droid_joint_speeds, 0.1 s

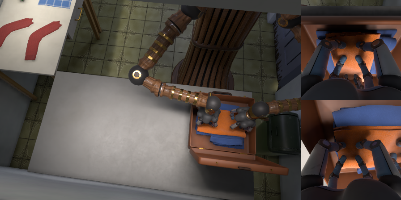R joints 41 70 -102 119 68 -85 36, 535 -58 64, 0 9 -100, 71 70 6, 50, tips 0 -35 179, 35 0 179, 0 35 179, -36 1 179. L joints 49 79 -108 122 72 -76 -59, 535 133 63, 0 -9 -100, 71 71 -6, 50, tips 0 36 179, 35 0 179, 0 -34 179, -35 0 180. Torso joints 344. Base. Camera 952 -327 1477, -33 -6 -94, -13 99 -2

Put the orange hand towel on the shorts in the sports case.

[0.03, -0.02, -0.03, 0.07, -0.04, -0.01, 0.05, 0.74, 0.000, 0.000, 0.000, 0.000, 0.000, 0.000, 0.000, 0.000, 0.000, 0.003, -0.010, -0.009, 0.02, -0.01, -0.03, 0.08, -0.05, -0.01, 0.07, 0.74, 0.000, -0.009, 0.001, 0.000, 0.000, 0.000, 0.000, 0.000, 0.000, 0.000, 0.000, 0.000, 0.000, 0.000, 0.000, 0.00]
